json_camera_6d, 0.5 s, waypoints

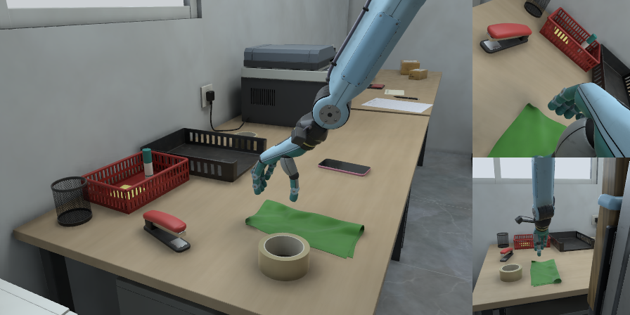R 90 78 924, 2 94 35, -86 -16 49, 69, tips 15 5 124, 21 89 126, 4 89 125, -12 90 122, -27 90 109. Camera 483, -2 -94 -35
{"arm": {"position": [0.090, 0.078, 0.924], "rotation": [-0.512, 0.307, -0.803, -0.859, -0.162, 0.486], "gripper": 0.069, "thumb": [0.015, 0.005, 0.124], "index": [0.021, 0.089, 0.126], "middle": [0.004, 0.089, 0.125], "ring": [-0.012, 0.090, 0.122], "little": [-0.027, 0.090, 0.109]}}

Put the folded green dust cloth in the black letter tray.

{"arm": {"position": [0.088, 0.080, 0.924], "rotation": [-0.592, 0.291, -0.752, -0.806, -0.190, 0.561], "gripper": 0.071, "thumb": [0.015, 0.004, 0.124], "index": [0.021, 0.090, 0.126], "middle": [0.004, 0.090, 0.125], "ring": [-0.012, 0.091, 0.122], "little": [-0.028, 0.092, 0.109]}}
